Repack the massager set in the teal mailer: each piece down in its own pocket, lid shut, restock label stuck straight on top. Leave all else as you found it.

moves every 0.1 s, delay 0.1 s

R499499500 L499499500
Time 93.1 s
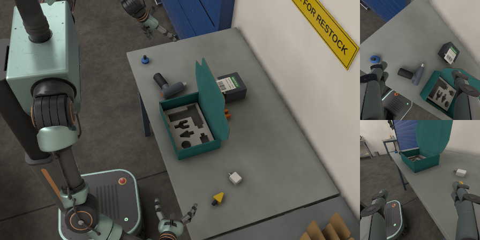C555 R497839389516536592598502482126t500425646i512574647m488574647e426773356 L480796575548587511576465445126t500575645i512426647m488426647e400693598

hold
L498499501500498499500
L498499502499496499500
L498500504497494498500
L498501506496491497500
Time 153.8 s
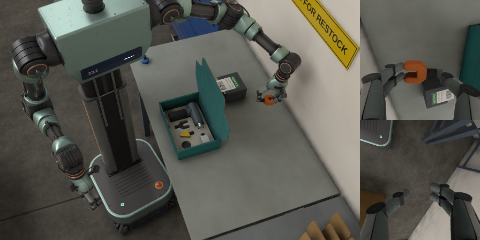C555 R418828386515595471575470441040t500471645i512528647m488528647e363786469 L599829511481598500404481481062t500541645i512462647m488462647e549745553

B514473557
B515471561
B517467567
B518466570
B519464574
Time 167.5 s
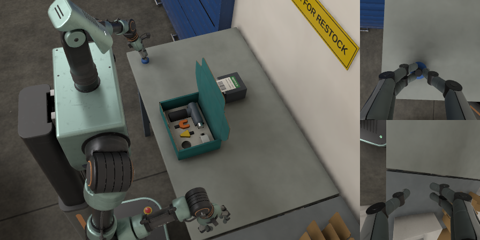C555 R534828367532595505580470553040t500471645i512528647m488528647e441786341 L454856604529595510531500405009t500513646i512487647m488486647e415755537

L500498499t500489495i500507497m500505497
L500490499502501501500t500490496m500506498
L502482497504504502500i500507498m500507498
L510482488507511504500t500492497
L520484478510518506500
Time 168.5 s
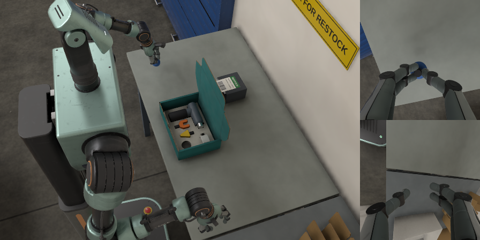C555 R534828367532595505580470553040t500471645i512528647m488528647e441786341 L473844584522596519486522403005t500511645i512489647m488487646e404741542

L531482454502518506500
L529481452502518506500
L527481450501518505500
L525482450500517505500
L524483448499517505500
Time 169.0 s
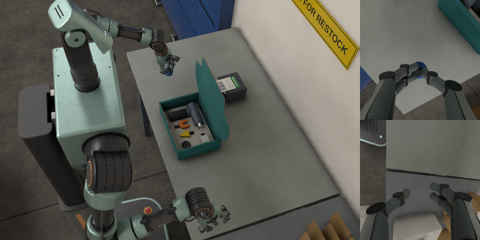C555 R534828367532595505580470553040t500471645i512528647m488528647e441786341 L489834558517597516452523415005t500511645i512489647m488487646e406746539

L521484447498517504500
L519485446498516504500
L516486446498515504500
L515488445497515503500
L513492444496515503500
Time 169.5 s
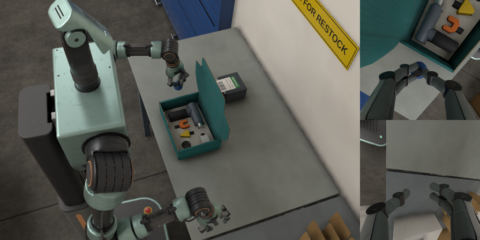C555 R534828367532595505580470553040t500471645i512528647m488528647e441786341 L500826529513599509427516433005t500511645i512489647m488487646e412767525

L512494442495515503500
L510498442494514502500
L508502442494513501500
L507508442493512501500
L506513444492511500500
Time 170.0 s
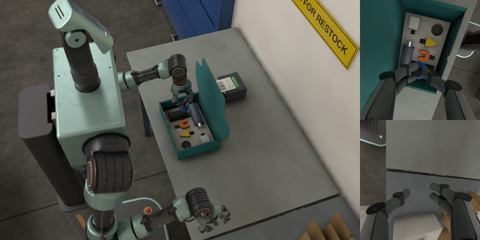C555 R534828367532595505580470553040t500471645i512528647m488528647e441786341 L506826498510599495412507454005t500511645i512489647m488487646e422786494

L504520448491510499500
L503527452491509499500
L502532462490507499500
L501532475491504499500i500507497m500507497
L499528487492502499500t500490496i500508497m500509497
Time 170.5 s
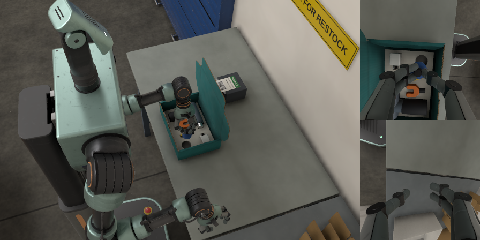C555 R534828367532595505580470553040t500471645i512528647m488528647e441786341 L508840472509597477405501468005t500511645i512489647m488487646e426789468

L499519496495501499500t500489495i500509496m500509496
L499511500497500499500m500510496
hold
hold
hold
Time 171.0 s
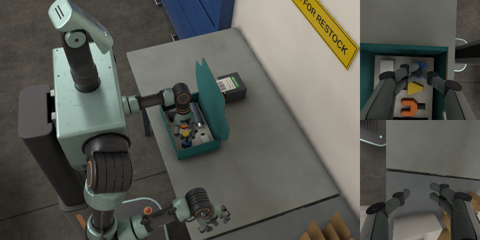C555 R534828367532595505580470553040t500471645i512528647m488528647e441786341 L508847470509595471405500469005t500510645i512489646m488487646e425789469

L499499499
hold
L499499500
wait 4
L499500501
hold
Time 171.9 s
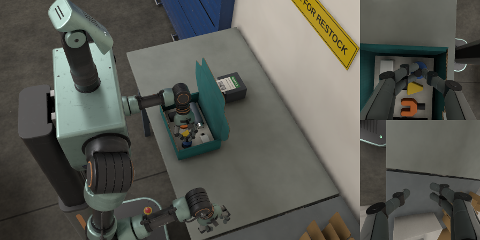C555 R534828367532595505580470553040t500471645i512528647m488528647e441786341 L508847470510595471405500469005t500510645i512489646m488487646e425789469

hold
hold
L498500500501501500500
L498502499502501499500
L497503499502501498500
L497503499503501498500
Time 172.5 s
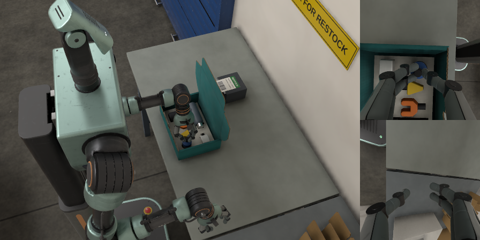C555 R534828367532595505580470553040t500471645i512528647m488528647e441786341 L508848470510595472405501470005t500510645i512489646m488487646e425789469

L497503499502501499500
L498503500
L499503500
L499503500
L499502500
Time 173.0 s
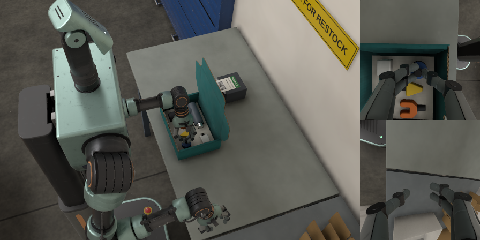C555 R534828367532595505580470553040t500471645i512528647m488528647e441786341 L507850470511596474404503471005t500510645i512489646m488487646e424789467

L499502500
L499503500
L499504500
L499504500
L500504500
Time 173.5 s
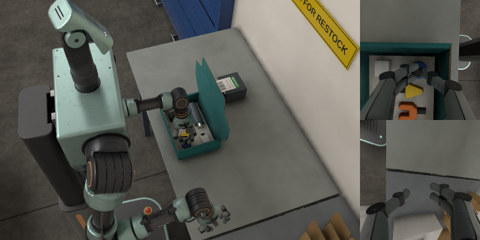C555 R534828367532595505580470553040t500471645i512528647m488528647e441786341 L507852470511596474404503471005t500510645i512489646m488487646e424789467

L500503500
L499501500
hold
hold
Lt500494497i500505498m500506498
Lt500499500i500501500m500501500
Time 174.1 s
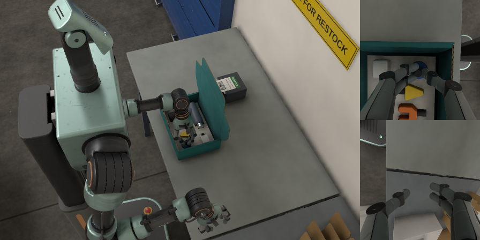C555 R534828367532595505580470553040t500471645i512528647m488528647e441786341 L508854470511596474404503471005t500510645i512489646m488487646e424789467

Lt500501500i500499500m500499500
Lt500502500i500497500m500497500
Lt500503500i500496500m500496500
Lt500504500i500496500m500496500
hold
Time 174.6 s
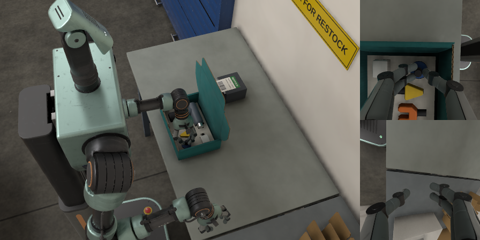C555 R534828367532595505580470553040t500471645i512528647m488528647e441786341 L508854470511596474404503471012t500514645i512486646m488484646e424789467

Lt500503500i500498500m500500499
Lt500502500m500501500
Lt500502500i500499500
R502497503501503499500i500499500m500499500 L499495500i500499500
R509493509502508497500t500504499i500496499m500496499 L499486500
R519488515506513497500t500502500i500497500 L499477500502500498500t500506500i500494500m500494500
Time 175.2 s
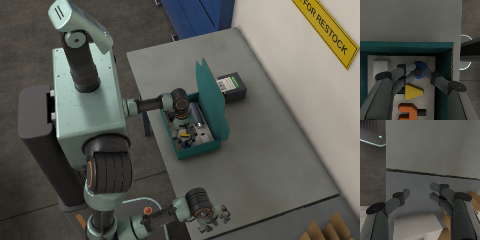C555 R535828367533594505580470551040t500471645i512528647m488528647e441786342 L508853470511596474404503471018t500518646i512483647m488483646e424789467

R528483521515516499500t500503499 L498468500504499494500
R533481523523517501500t500508498i500494498m500493498 L498463499504499493500
R535481521528515504500t500500501i500499500m500500501 L499462498501500498500
R537480521531512506500t500505499i500495499m500496499 L500466498498501503500
R537480521532509508500t500499501i500501501m500502501 L501474500497501506500
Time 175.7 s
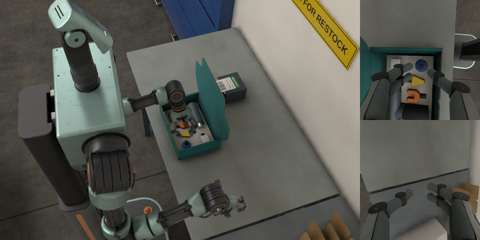C555 R550820379536590524590460516027t500477644i512522645m488521646e456788342 L507836470518596478405511471029t500524646i512478647m488477646e420788462

R534482520529506509500t500503500i500498500m500498500 L500485502497501506500
R530482518526503509500t500498501i500502501m500502501 L499492502
R522485513521500506500
R515489509515499504500
R509493505509499502500
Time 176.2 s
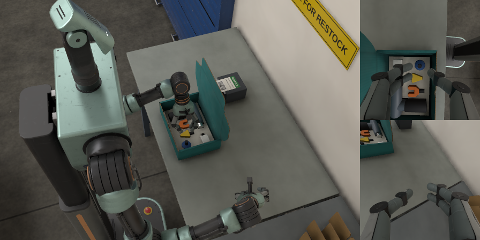C555 R568810389527573563596474489029t500477645i512522646m488522647e477783332 L508829470511596474404503472029t500524646i512477647m488477646e426789465

R503497503
R500499501501500500500
hold
hold
hold
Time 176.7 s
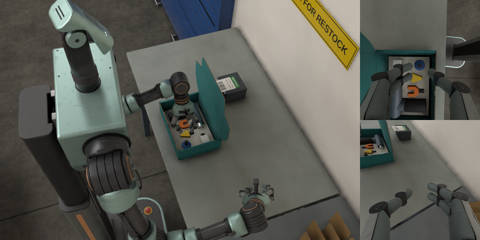C555 R571809391524568569597478488030t500476645i512523647m488523647e480782332 L507829470511596475404503472029t500524646i512477647m488477646e426789465

hold
R498499501
hold
R498499501
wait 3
B497508507
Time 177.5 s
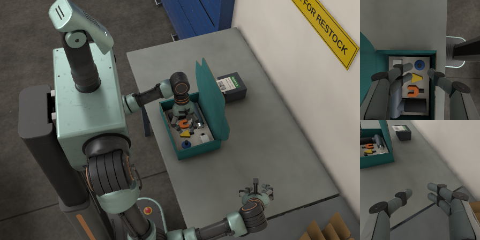C555 R570809391525568569597477488030t500476645i512523647m488523647e480782332 L507829470511596475404503472029t500524646i512477647m488477646e426789465

B492521521
B487536535
B484545544
B481550548
B482546545
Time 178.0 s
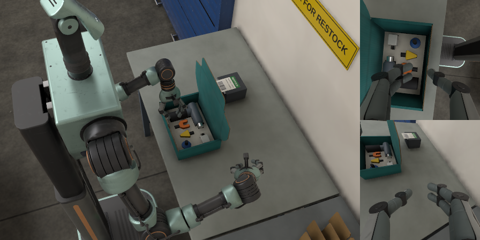C555 R562809422516568571597478499030t500476645i512523647m488523647e479782349 L491829493513596476408503461029t500524646i512477647m488477646e412789478

B486537536
B492522523
hold
R505502494 L505499494
hold
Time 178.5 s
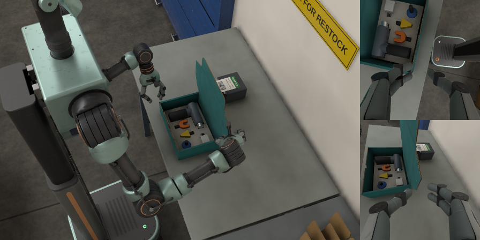C555 R551808447510568572597477508030t500476645i512523647m488523647e475782370 L474828511516596477412503453029t500524646i512477647m488477646e395789489

hold
hold
hold
hold
hold
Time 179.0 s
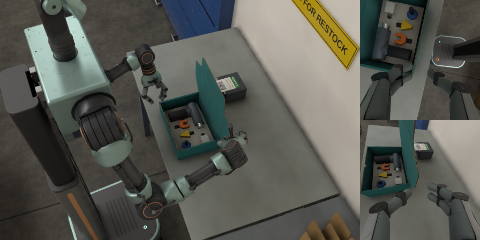C555 R552808446510568573597477508030t500476645i512523647m488523647e476782369 L474829510516596477412503453029t500524646i512477647m488477646e396789489

hold
hold
L505489503502500496500
L512478506503501492500
L519467506504502488500
